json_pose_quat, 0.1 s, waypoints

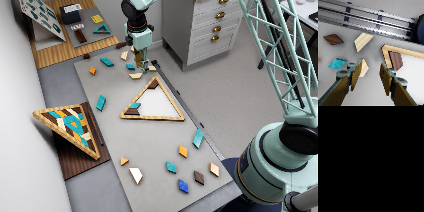R 757 -246 105, -1 1 -100, -76 64 1, 50. Base. Camera 401 526 926, 19 -55 -81, -95 -31 -1
{"arm": {"position": [0.757, -0.246, 0.105], "rotation": [0.003, 0.422, -0.907, -0.005], "gripper": 0.050}, "base": [0.000, 0.000, 0.000]}

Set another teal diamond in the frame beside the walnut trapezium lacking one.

{"arm": {"position": [0.807, -0.270, 0.105], "rotation": [-0.002, 0.311, -0.950, -0.001]}}
